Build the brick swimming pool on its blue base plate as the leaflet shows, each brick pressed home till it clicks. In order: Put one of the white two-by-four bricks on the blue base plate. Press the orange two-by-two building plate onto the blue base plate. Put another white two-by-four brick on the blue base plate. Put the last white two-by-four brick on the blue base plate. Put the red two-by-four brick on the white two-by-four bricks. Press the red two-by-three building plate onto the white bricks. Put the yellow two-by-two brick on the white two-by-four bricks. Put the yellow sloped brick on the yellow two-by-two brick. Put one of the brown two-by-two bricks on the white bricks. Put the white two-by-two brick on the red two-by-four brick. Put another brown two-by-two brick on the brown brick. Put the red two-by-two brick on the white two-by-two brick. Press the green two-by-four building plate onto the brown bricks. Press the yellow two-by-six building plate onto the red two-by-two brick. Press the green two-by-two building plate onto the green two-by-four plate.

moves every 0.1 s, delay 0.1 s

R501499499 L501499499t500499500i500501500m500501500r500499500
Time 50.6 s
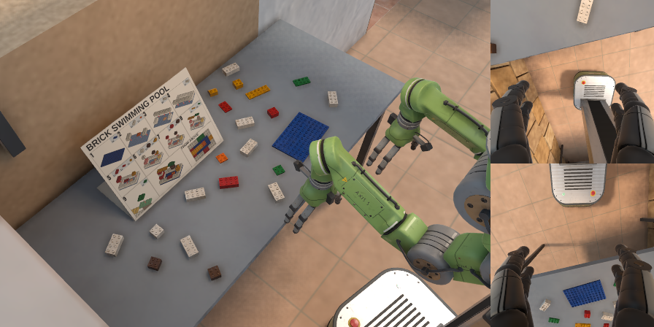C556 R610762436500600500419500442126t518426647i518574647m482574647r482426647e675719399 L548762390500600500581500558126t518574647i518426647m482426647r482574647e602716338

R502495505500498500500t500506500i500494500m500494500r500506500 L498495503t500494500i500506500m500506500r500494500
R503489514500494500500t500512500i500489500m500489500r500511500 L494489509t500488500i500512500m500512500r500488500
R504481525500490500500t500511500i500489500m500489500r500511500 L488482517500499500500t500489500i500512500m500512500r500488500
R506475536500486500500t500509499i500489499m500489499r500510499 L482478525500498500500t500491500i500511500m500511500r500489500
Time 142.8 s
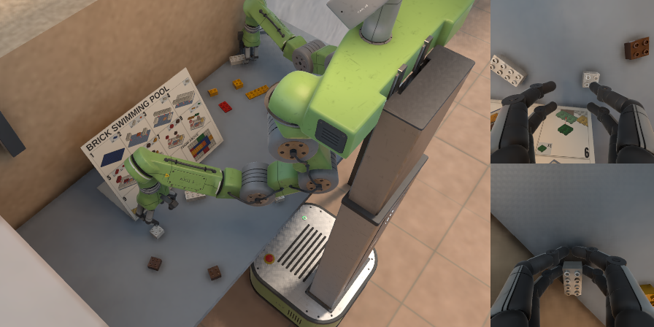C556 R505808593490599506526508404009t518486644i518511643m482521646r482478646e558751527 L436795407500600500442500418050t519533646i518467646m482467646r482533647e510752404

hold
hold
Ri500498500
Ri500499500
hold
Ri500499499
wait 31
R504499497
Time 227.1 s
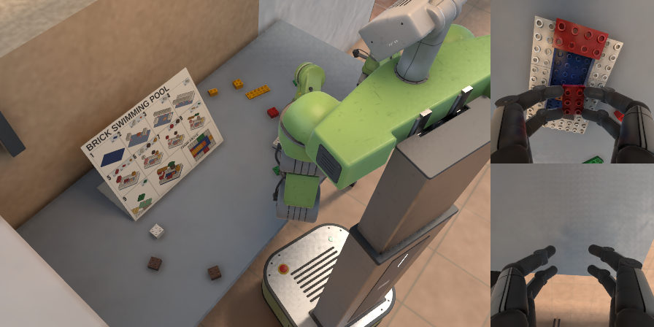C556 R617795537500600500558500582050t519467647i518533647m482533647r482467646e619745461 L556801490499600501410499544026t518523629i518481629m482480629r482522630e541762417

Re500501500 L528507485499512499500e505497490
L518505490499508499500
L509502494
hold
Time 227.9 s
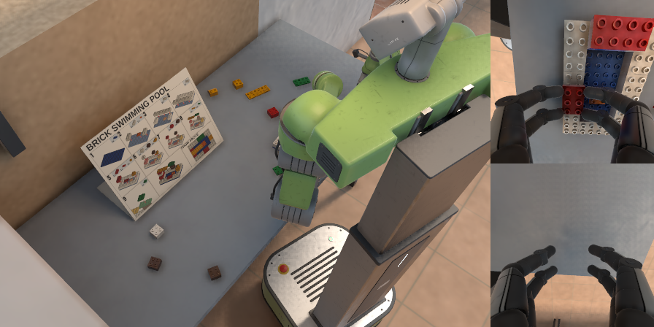C556 R617795537500600500558500582050t519467647i518533647m482533647r482467646e619745461 L565804485500600500417500555026t518523629i518481629m482480629r482522630e542761414

L500504498
hold
hold
hold
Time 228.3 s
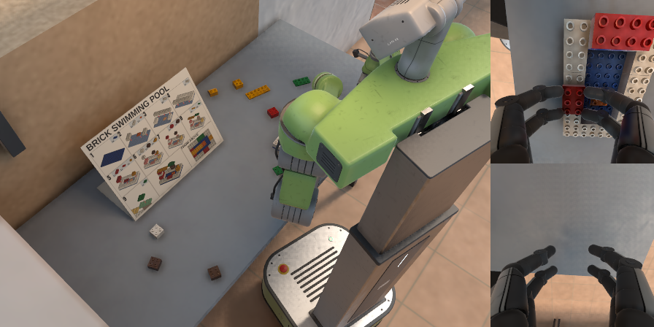C556 R617795537500600500558500582050t519467647i518533647m482533647r482467646e619745461 L565805485500600500417500556026t518523629i518481629m482480629r482522630e542762414

hold
L499500499
hold
L499499499
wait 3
L500500499t500491496i500516492m500516492r500480489
L500501499t500490495i500518491m500518491r500478488
L500502499
L500503499m500519490
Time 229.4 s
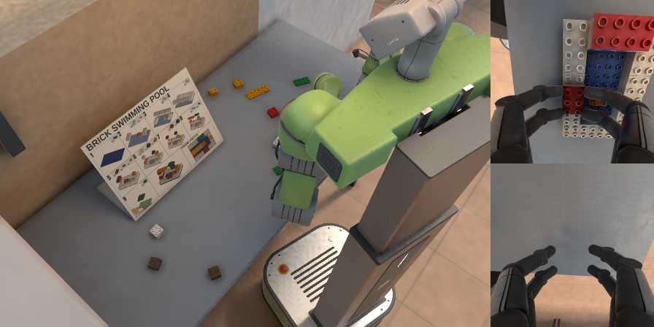C556 R617795537500600500558500582050t519467647i518533647m482533647r482467646e619745461 L564805485500600500417500556026t518522629i518480630m482480629r482521630e542762414

L500505498r500479488
L500509498m500518490
L500511498i500517491
L500512498
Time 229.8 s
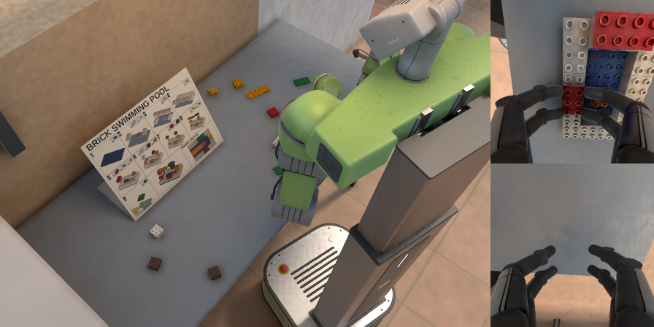C556 R617795537500600500558500582050t519467647i518533647m482533647r482467646e619745461 L564806485500600501417500556026t518522629i518480629m482480629r482521629e542763414

L500511498i500519490m500519490r500479490
Lt500489495i500520489m500520489r500478489
Li500521488m500521488r500477488
Lt501488494m500522488
hold
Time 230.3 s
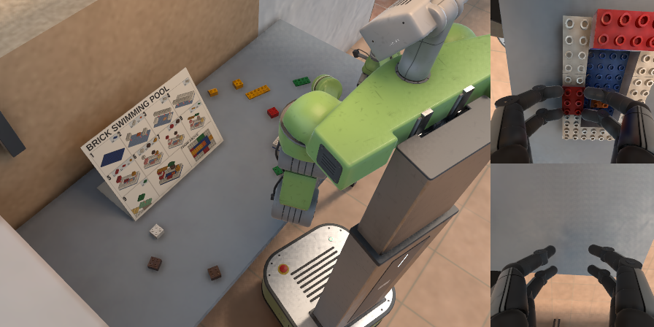C556 R617795536500600500558500582050t519467647i518533647m482533647r482467646e619745461 L565807485500600501417499556026t518523629i518480629m482480629r482522629e542763414

hold
L500504498t499486494i500523487m500523487r500475486
L499499498t499489495i500519490m500519490r500479490
L499498498499500500500t500496498i500507497m500507497r500492497
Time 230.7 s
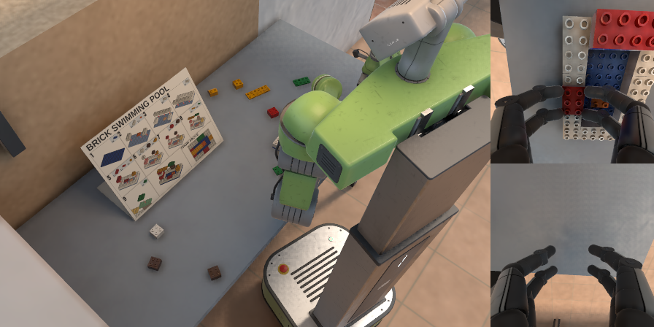C556 R617795537500600500558500582050t519467647i518533647m482533647r482467646e619745461 L564806485500600500417500556026t518522629i518480629m482480629r482522629e542763414

Lt501501500i500500499m500500499r500501500
Lt501502500i500499500m500499500
Lt500503500i500498500m500498500r500502500
L500499499t500504500i500497500m500497500r500503500
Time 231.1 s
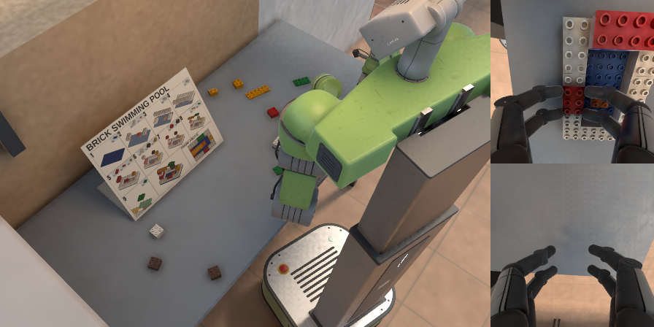C556 R617795537500600500558500582050t519467647i518533647m482533647r482467646e619745461 L564806485500600500417500556028t519524629i518480629m482479629r482522629e542763414

Li500497500m500497500r500503500
Li500495501m500495501r500503501
Lt500501501i500495501r500503501
Lt499500501m500496501
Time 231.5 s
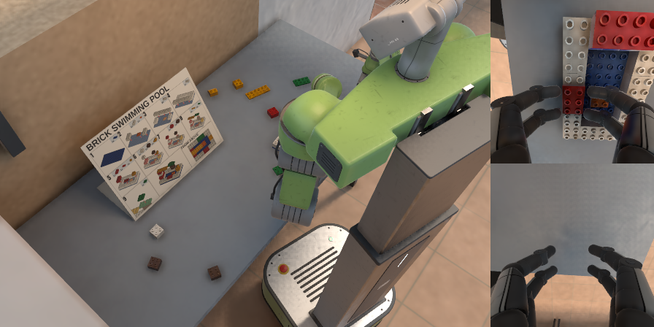C556 R617795537500600500558500582050t519467647i518533647m482533647r482467646e619745461 L564806485500600500417500556036t519527629i518475630m482475630r482526630e542763414

hold
Lt499500501
hold
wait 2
L500493499
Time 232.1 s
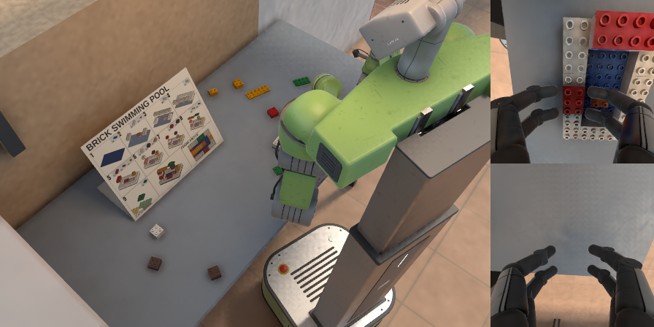C556 R617795537500600500558500582050t519467647i518533647m482533647r482467646e619745461 L564806485500600500417500556038t518527631i518473630m482473630r482527630e542763414

L500486499
L500482499
L500482499
L500488499
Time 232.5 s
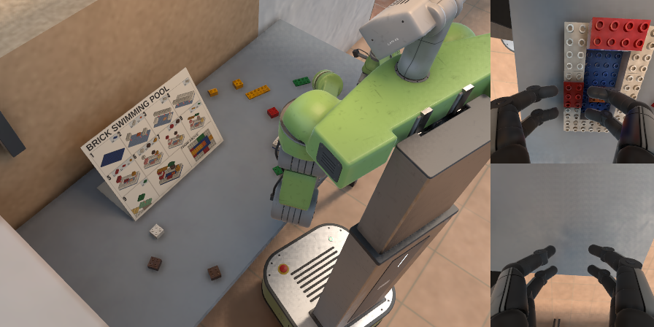C556 R617795537500600500558500582050t519467647i518533647m482533647r482467646e619745461 L564800485500600500417500556038t518527631i518473630m482473630r482527630e542759415

hold
L499499499
hold
Li500499501m500500501
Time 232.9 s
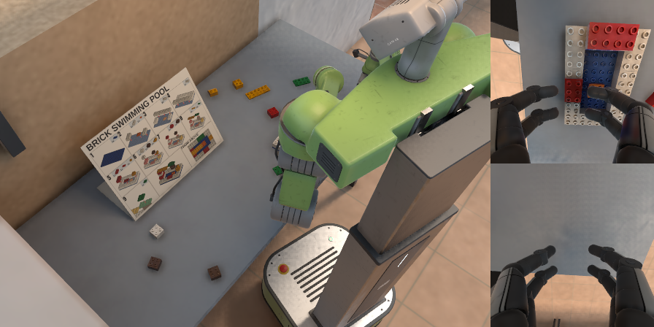C556 R617795537500600500558500582050t519467647i518533647m482533647r482467646e619745461 L564798485500600500417500556038t518527631i518473630m482473630r482527630e542758415

Lt500505505i500494506m500494506r500506506
Lt500516513i500480515m500480515r500520515
Lt500532516i500464516m500464516r500536516
Lt500537511i500461510m500461510r500539510
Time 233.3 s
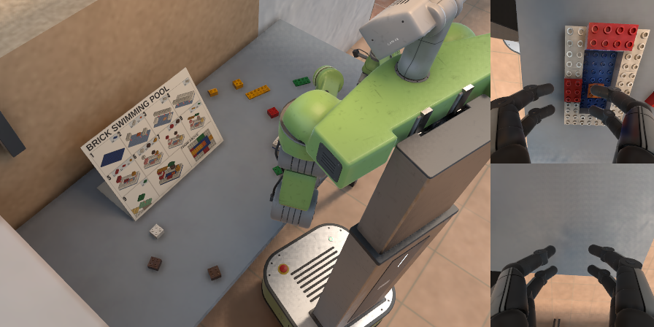C556 R617795537500600500558500582050t519467647i518533647m482533647r482467646e619745461 L564798485500600500417500556074t518544643i518454644m482453644r482546644e542758415

Lt500527504
Lt501516499i500487499m500487499r500513499
hold
hold
L492496506500502500500t500496500i500503500m500503500r500498500
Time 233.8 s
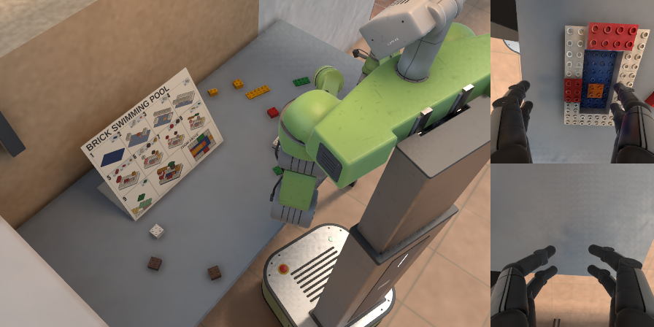C556 R617795537500600500558500582050t519467647i518533647m482533647r482467646e619745461 L564798485500600500417500556126t519573647i518426647m482426647r482573647e542758415

L483492514500504500500t500489500i500508500m500509500r500492500
L472489523500506500500t500488500i500512500m500512500r500489500
L464488531501508500500t500490500i500511500m500511500r500489500
L460490535501509500500t500494500i500511500m500511500r500490500
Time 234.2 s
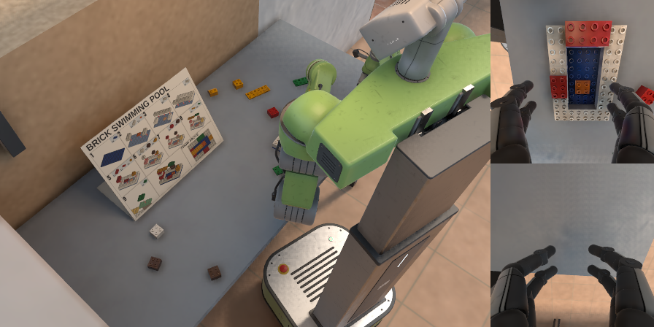C556 R617795537500600500558500582050t519467647i518533647m482533647r482467646e619745461 L555795493501600500422501562110t519562647i518436647m482436647r482564647e541755423

L458493536501509501500t500495500i500511500m500511500r500490500
L457495537501509501500t500496500i500511500m500511500r500490500
L457496537501510501500t500495500i500511500m500511500r500490500
L457497537501510501500t500493500i500511500m500511500r500489500
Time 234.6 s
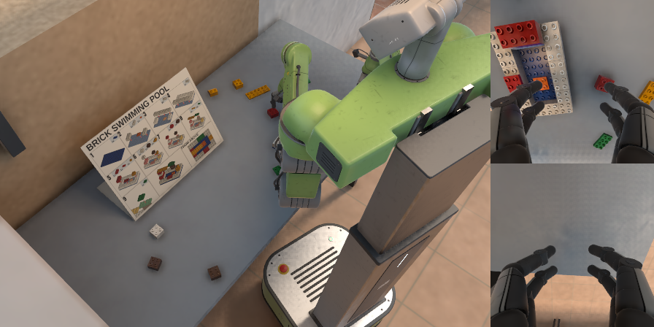C556 R617795537500600500558500582050t519467647i518533647m482533647r482467646e619745461 L537792510500600499431501573090t519556647i518449647m482449647r482552647e535752439

L457499537501509500500t500492500i500511500m500511500r500489500
L457502537502509500500t500492500i500511500m500511500r500489500
L458504535502510501500t500492500i500512500m500512500r500489500
L463505531502509501500t500492500i500505500m500505500r500489500
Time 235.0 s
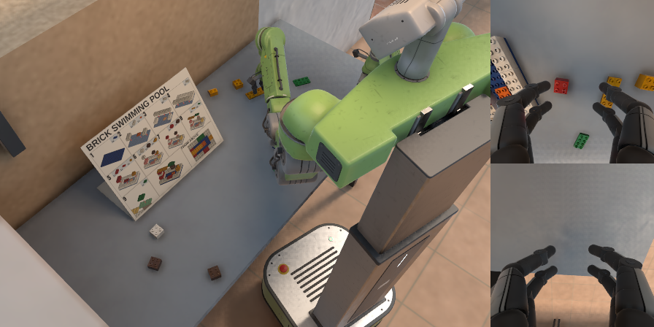C556 R617795537500600500558500582050t519467647i518533647m482533647r482467646e619745461 L518793527501600498443502582068t519546647i518462647m482462647r482540647e527746455

L470506525502506501500t500492500i500505500m500505500r500495500
L479506518502504501500t500489500i500503500m500503500r500496500
L486505511502503501500t500496499i500508498m500508498r500493498
L493502505502502501500t500485497i500525493m500525493r500475493
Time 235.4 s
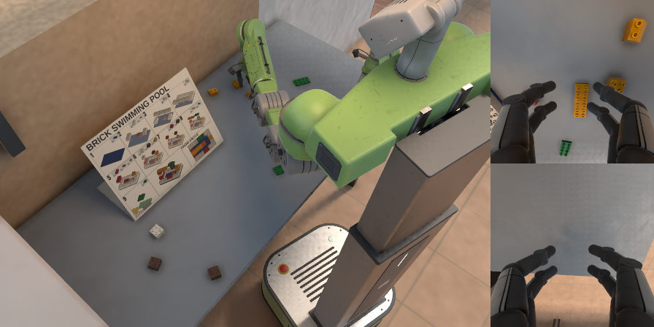C556 R617795537500600500558500582050t519467647i518533647m482533647r482467646e619745460 L506796537501600499450502587051t519535647i518468647m482468647r482532647e521738463

Lt500496500i500501500m500501500r500499500
Lt500490498i500507498m500508498r500492498
Lt500503501i500487503m500487503r500513503
hold
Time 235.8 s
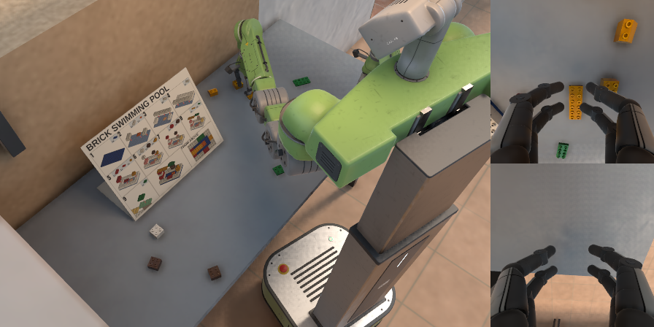C556 R617795537500600500558500582050t519467647i518533647m482533647r482467646e619745461 L505796538500600500451500587031t519526645i518478645m482479645r482521645e521739463

L500500499m500491502 B503499500
B512497500
Lr500501500 B525494500
B535491500
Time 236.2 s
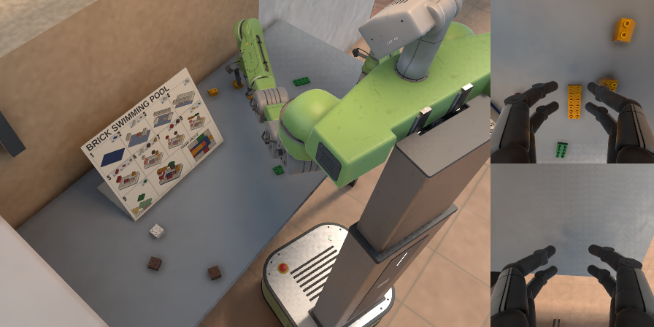C556 R616794539500600500558500582050t519467647i518533647m482533647r482467646e617745466 L504796541500600501451499587044t519530646i518470646m482470647r482530647e519739468

B538490500
B533491500
B523494500
B510497500
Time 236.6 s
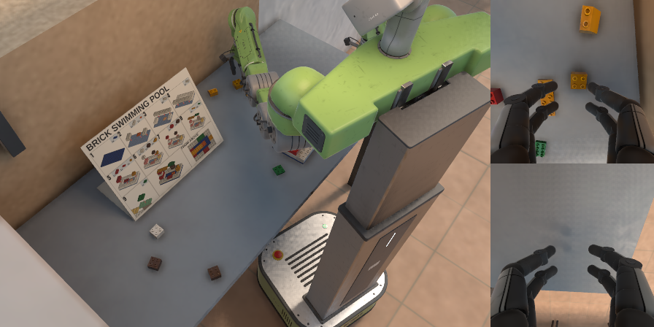C556 R610796557500600499558501582050t519467647i518533647m482533647r482467646e613745480 L499798558500600499451501587044t519530646i518470646m482470647r482530647e515739482

hold
hold
hold
hold
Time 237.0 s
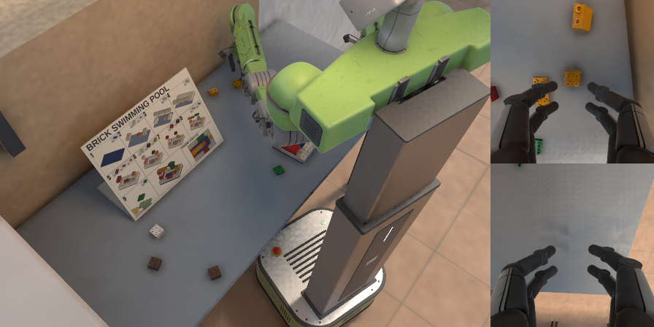C556 R611794555500600501558500582050t519467647i518533647m482533647r482467646e613745480 L500795557500600501451499587044t519530646i518470646m482470647r482530647e515739482

hold
hold
hold
hold
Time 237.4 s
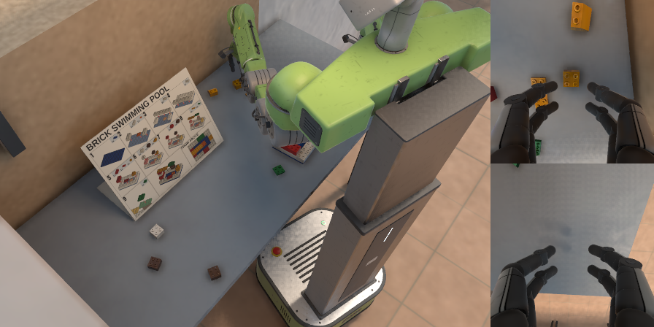C556 R611795557500600500558500582050t519467647i518533647m482533647r482467646e613745480 L499797559500600500451500587044t519530646i518470646m482470647r482530647e515739482

hold
L501509498
L502519499
L502522499
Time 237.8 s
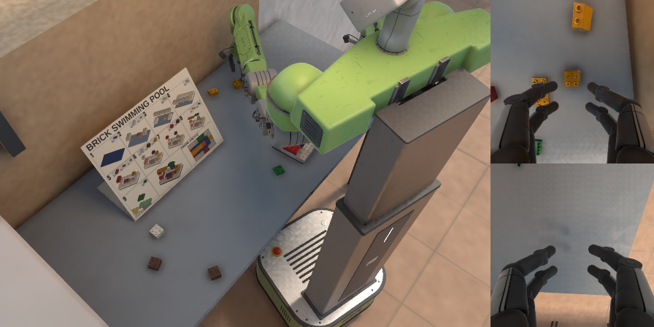C556 R611795556500600500558500582050t519467647i518533647m482533647r482467646e613745480 L500799558500600500451500587044t519530646i518470646m482470647r482530647e515740482

L500519499
L500514498
L500507498
L500502498
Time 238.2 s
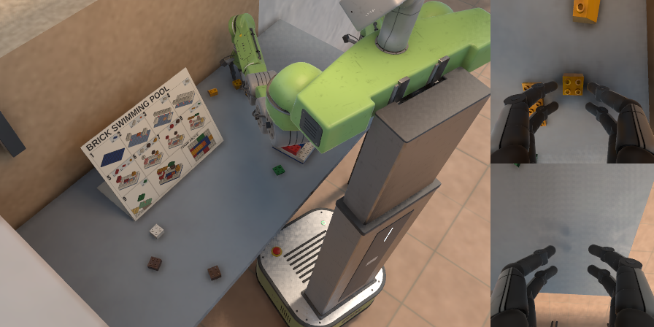C556 R611795556500600500558500582050t519467647i518533647m482533647r482467646e613745480 L500807558500600500451500587044t519530646i518470646m482470647r482530647e515741482

hold
hold
Lt500498500i500503500m500503500r500497500
Lt500492500i500508500m500508500r500492500
Lt500489500i500512500m500512500r500488500
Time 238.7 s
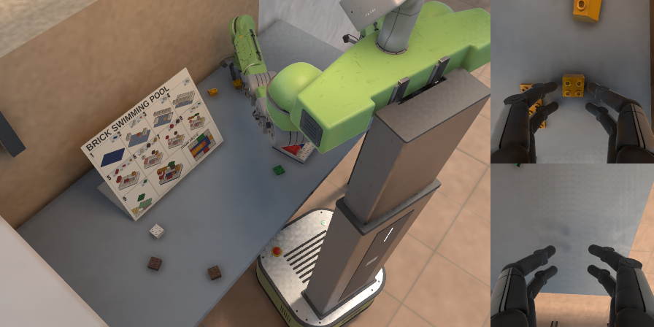C556 R611795556500600500558500582050t519467647i518533647m482533647r482467646e613745480 L500807558500600500451500587042t519529646i518471646m482471647r482529647e515741482

Lt500489500i500512500m500512500r500488500
Lt500492500
Lt500496498i500507497m500505497r500495497
Lt500491495i500516493m500511494r500490494
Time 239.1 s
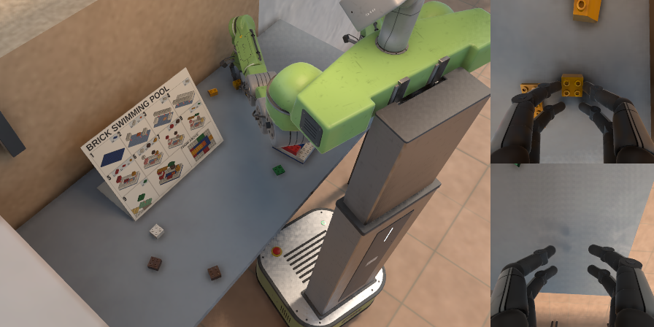C556 R611795556500600500558500582050t519467647i518533647m482533647r482467646e613745480 L500807558500600500451500587028t519521647i518477648m482483647r482517647e515741482

Lt500487493i500522490m500515492r500485492
Li500520492m500512495r500488495
Lt500484494i500521492m500509497r500491497
Lt500484495m500506499r500494499
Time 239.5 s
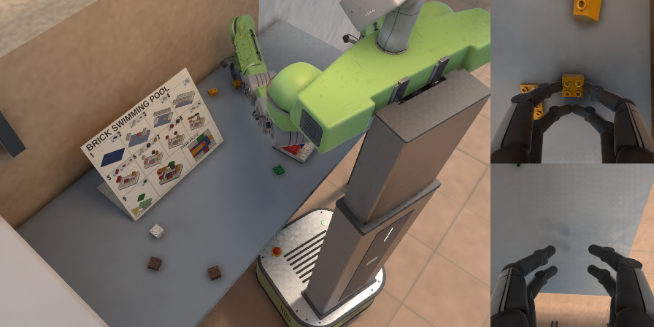C556 R611795556500600500558500582050t519467647i518533647m482533647r482467646e613745480 L500807558500600500451500587026t519521646i518479646m482494641r482506641e515741482

Lm500506498
hold
R500499500
R503497507 L500494499
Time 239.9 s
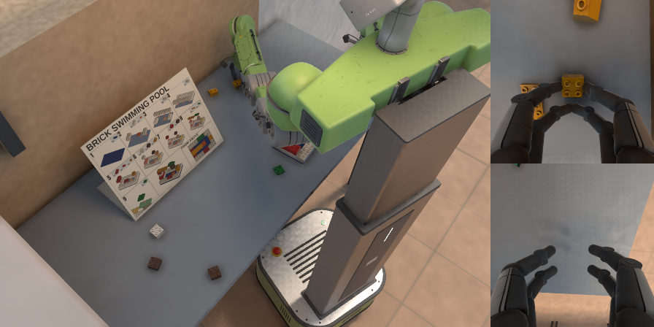C556 R611795556500600500558500582050t519467647i518533647m482533647r482467646e613745480 L500807558500600500451500587026t519521646i518479646m482494642r482506642e515741482

R508495515e501504518 L500487499
R515496519e503510524 L500481498e500499501
R521497517e505508521 L503478496e501496499
R520499500 L517478488500497500500e508506492
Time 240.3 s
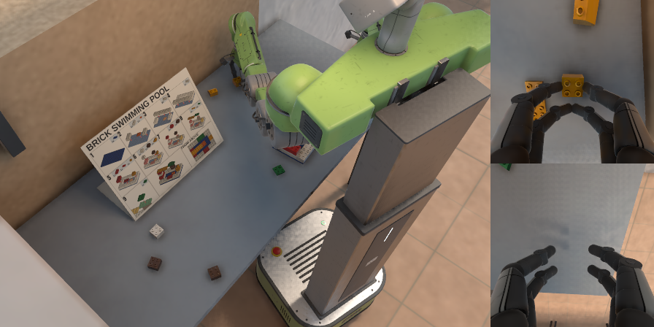C556 R616794563500600500558501582050t519467647i518533647m482533647r482467646e614748489 L500801558500600500451499587026t519521646i518479646m482494642r482506642e516741481

R516501481 L533483475500494500500
R512501477 L542487468500492499500
R508501483 L544490467499491499500
R503501492 L545495468498491499500
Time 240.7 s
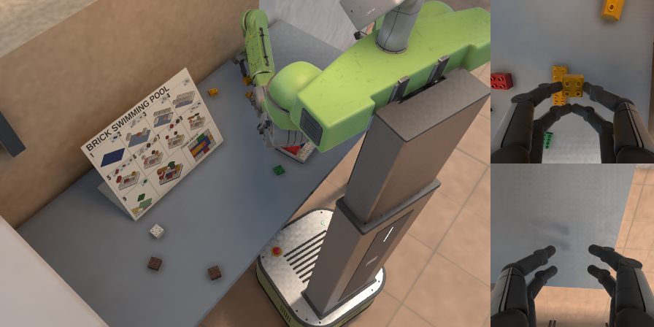C556 R622794558500600500558500582050t519467647i518533647m482533647r482467646e615749482 L514794548500600502443498582026t519521646i518479646m482494642r482506642e524750470

L545498469498491500500
L545499469499492500500
L546500467499492499500
L546500466499491499500
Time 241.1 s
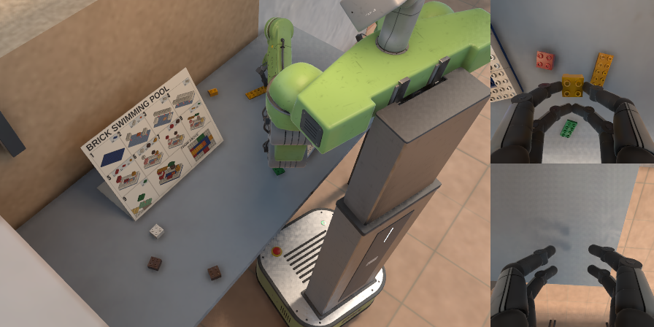C556 R623795557500600500558500582050t519467647i518533647m482533647r482467646e615749482 L534793534499600501433498574026t519521646i518479646m482494642r482506642e532754458

L546501467499491499500
L546504468499491499500
L544507469498492499500
L539509472498493499500
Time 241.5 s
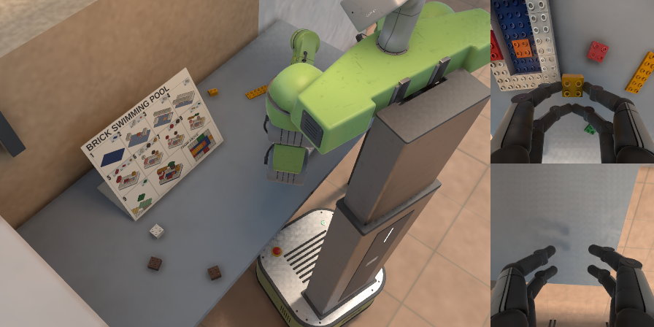C556 R623795557500600500558500582050t519467647i518533647m482533647r482467646e615749482 L554794520499600501424499565026t519521646i518479646m482494642r482506642e538755446

L532509477499494499500
L523507483500495499500
L515505489
L508503494499499499500
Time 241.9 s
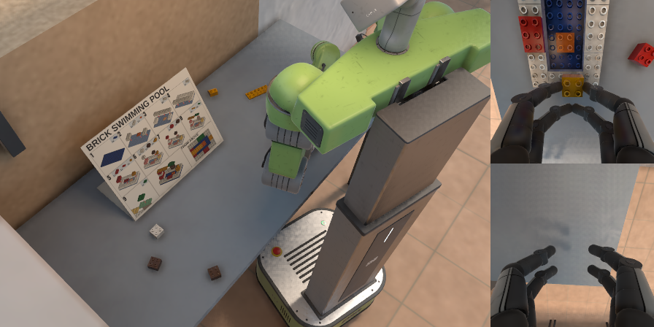C556 R623795557500600500558500582050t519467647i518533647m482533647r482467646e615749482 L566798511500600501419499558026t519521646i518479646m482494642r482506642e541756441

hold
hold
hold
hold
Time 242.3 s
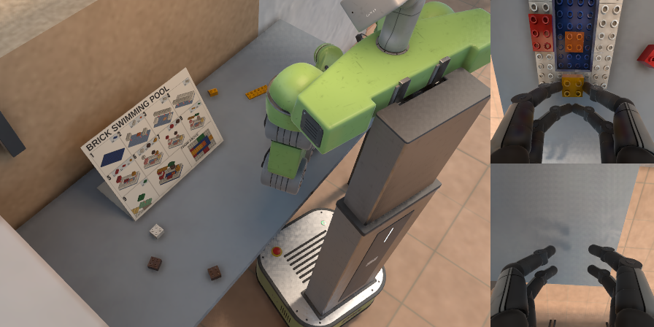C556 R623795557500600500558500582050t519467647i518533647m482533647r482467646e615749482 L568798511500600500418500558026t519521646i518479646m482494642r482506642e541756441

hold
hold
R499499498
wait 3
L499502498501500501500t500475489i500533485m500517490r500483490
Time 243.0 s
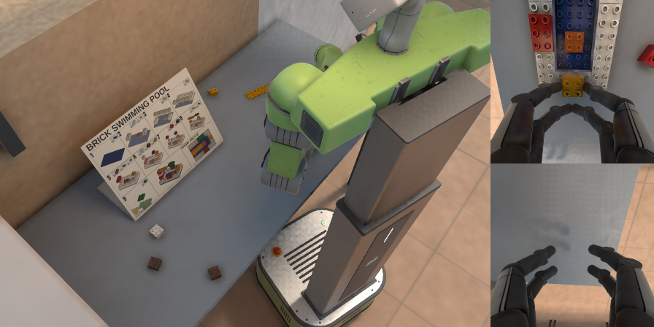C556 R622795557500600500558500582050t519467647i518533647m482533647r482467646e615749482 L568798511500600500418500558026t519521646i518479646m482494642r482506642e541756441

L499504498502500502500t500465480i500546472m500530478r500470478
L499503498t500464479i500547470m500531477r500469477
Lt500464479i500549469m500531477r500469477
Lr500469478
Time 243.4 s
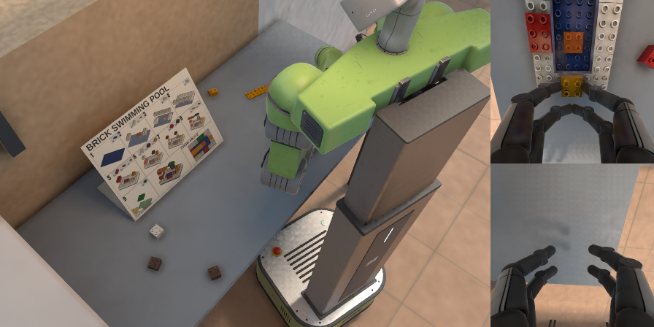C556 R622795557500600500558500582050t519467647i518533647m482533647r482467646e615749482 L567800510499600501418498558024t519519645i518479646m482495641r482505641e541757440

hold
hold
hold
L499500500
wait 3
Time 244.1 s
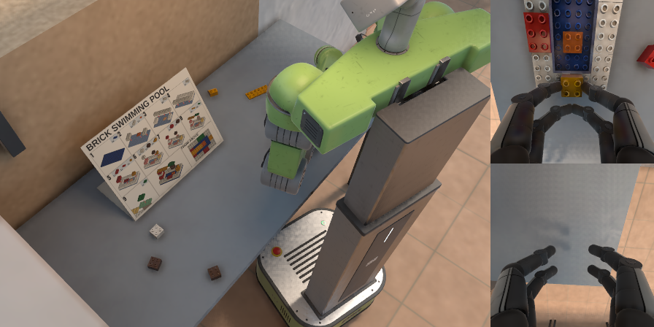C556 R622795557500600500558500582050t519467647i518533647m482533647r482467646e615749482 L567800511499600501418498558024t519519645i518479646m482495641r482505641e541757440

L500499499499501499500
L500500499
L499501500499501499500
L499503499
L500504499
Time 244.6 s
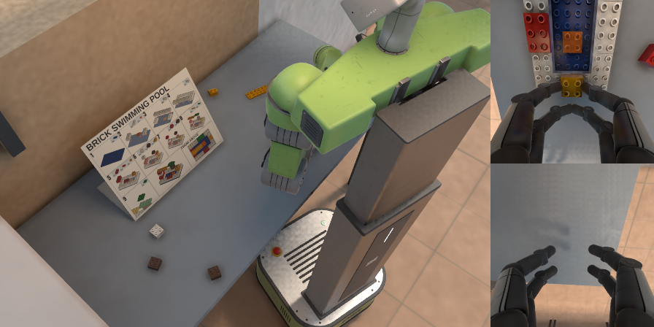C556 R622795557500600500558500582050t519467647i518533647m482533647r482467646e615749482 L567800511500600500419500559024t519519645i518479646m482495641r482505641e540757441

L500506498
L499508498
L499509498
hold
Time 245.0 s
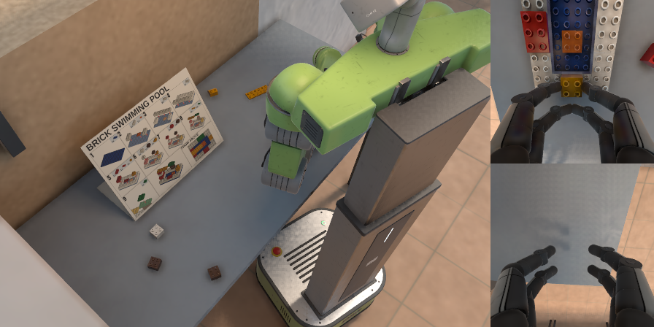C556 R622795557500600500558500582050t519467647i518533647m482533647r482467646e615749482 L567802511500600500419500559024t519519645i518478646m482495641r482505641e541758441

Lt499466481
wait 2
L500502498
L500499498t500473487i501540479m500524484r500476484
L500499498t500490497i500515496m500509496r500491496
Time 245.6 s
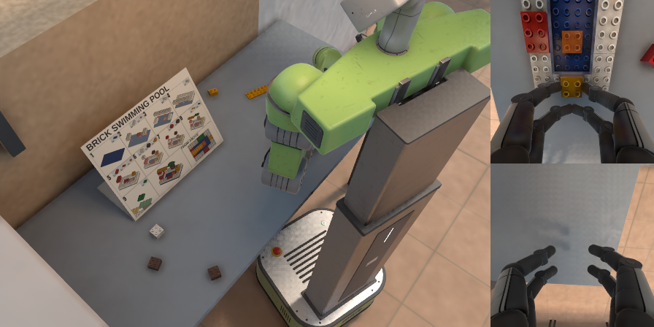C556 R622795557500600500558500582050t519467647i518533647m482533647r482467646e615749482 L567801511500600499419500559024t519519645i518478646m482495641r482505641e541757441

L500499498501500500500t500501500i500500501m500500501r500500501
Li500499500m500499500r500501500
Lt500501499i500499499m500499499r500501499
Lt500501499i500498499m500499499r500501499
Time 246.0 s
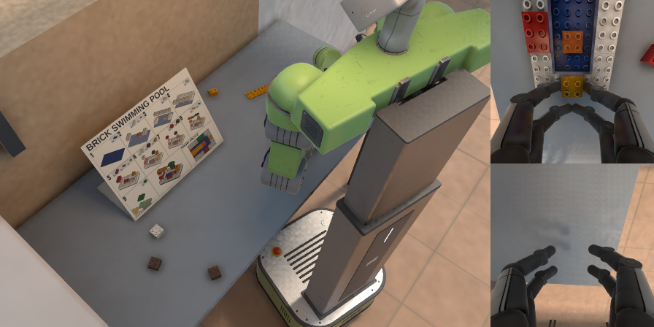C556 R622795557500600500558500582050t519467647i518533647m482533647r482467646e615749482 L567801511500600500419500559029t519522646i518476647m482493642r482507642e540758441

Lt500505500i500495500m500492501r500508501
Lt500507500i500494500m500485503r500515503
L499499499t500506501i500496500m500484504r500516504
Lt500502501i500499500m500487503r500513503
